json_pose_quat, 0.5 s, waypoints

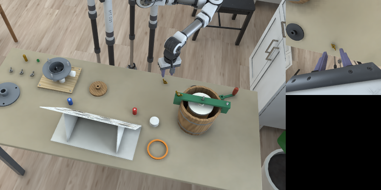R 552 -24 101, 0 0 -100, -23 -97 0, 40. Base. Camera 1238 -642 1278, -45 31 -84, 51 86 4
{"arm": {"position": [0.552, -0.024, 0.101], "rotation": [0.001, -0.993, 0.117, -0.001], "gripper": 0.040}, "base": [0.000, 0.000, 0.000]}

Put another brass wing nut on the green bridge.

{"arm": {"position": [0.541, -0.019, 0.059], "rotation": [0.001, -0.993, 0.121, -0.002]}}
